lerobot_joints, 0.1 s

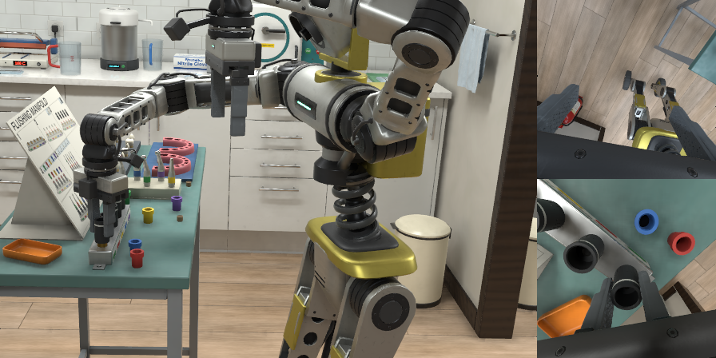R joints 81 27 -89 83 -98 86 -163, 498 -115 71, 0 0 -100, -63 78 0, 29. L joints -13 130 43 106 135 -99 40, 338 272 389, 0 0 -100, 0 -100 0, 110. Torso joints 473. Base. Camera 595 1270 626, -30 -91 -30, -95 30 5
{"right_j1.pos": 80.6, "right_j2.pos": 27.4, "right_j3.pos": -88.7, "right_j4.pos": 82.8, "right_j5.pos": -97.9, "right_j6.pos": 85.8, "right_j7.pos": -163.4, "right_grip.pos": 27, "left_j1.pos": -13.5, "left_j2.pos": 130.0, "left_j3.pos": 43.0, "left_j4.pos": 105.8, "left_j5.pos": 134.6, "left_j6.pos": -98.8, "left_j7.pos": 39.7, "left_grip.pos": 100, "t1.pos": 473.3, "forward.pos": 0.0, "left.pos": 0.0, "turn_left.pos": 0.0}

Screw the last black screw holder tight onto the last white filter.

{"right_j1.pos": 80.1, "right_j2.pos": 27.3, "right_j3.pos": -89.0, "right_j4.pos": 82.7, "right_j5.pos": -98.3, "right_j6.pos": 85.3, "right_j7.pos": -163.5, "right_grip.pos": 0, "left_j1.pos": -13.5, "left_j2.pos": 130.0, "left_j3.pos": 43.0, "left_j4.pos": 105.8, "left_j5.pos": 134.6, "left_j6.pos": -98.8, "left_j7.pos": 39.7, "left_grip.pos": 100, "t1.pos": 473.3, "forward.pos": 0.0, "left.pos": 0.0, "turn_left.pos": 0.0}
